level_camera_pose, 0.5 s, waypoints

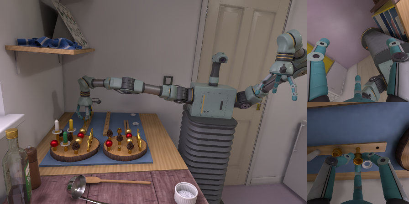R -422 473 1185, -2 100 0, -40 -1 -92, 23, tips 0 -19 147, 17 10 148, -17 10 147. L 586 150 859, 0 100 0, -100 0 1, 142, tips 0 82 147, 71 -41 147, -71 -41 147. Base. Camera 568, 2 27 96, 100 -8 0
R394618546498600500460499408023t500500500i500500500m500500500 L646538465500600500400500501142t500500500i500500500m500500500 B500500500

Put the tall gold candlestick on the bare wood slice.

R394618546499600500460499408004t500511496i488493494m511494495 L647537465
